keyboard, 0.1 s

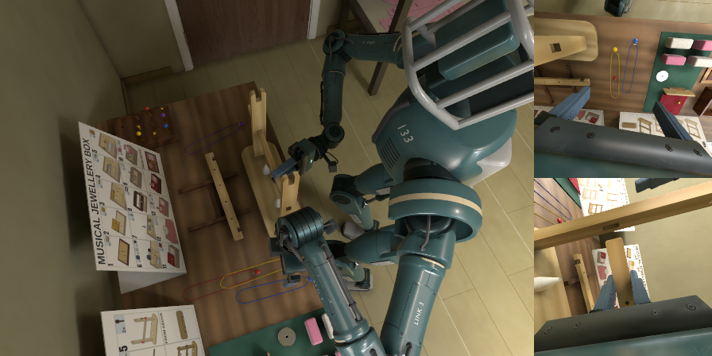R 12 927 457, -78 0 -62, 0 -100 0, 25. L 25 853 212, -14 99 -2, 15 0 -99, 110. Base. Camera 1097, -1 90 44, 100 2 0

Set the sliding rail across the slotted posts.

R> x25
